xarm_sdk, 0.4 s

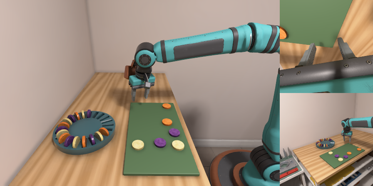R 719 -166 89, 9 -21 -97, 92 38 0, 58. Base. Camera 757 516 455, -5 -89 -45, -100 5 1
arm.set_servo_cartesian([719.1, -165.7, 89.2, -180.0, 13.1, 112.5])
arm.set_gripper_position(445)
base.move(0.0, 0.0, 0.0)

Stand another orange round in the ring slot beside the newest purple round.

arm.set_servo_cartesian([676.6, -172.3, 85.2, -179.7, 22.2, 131.2])
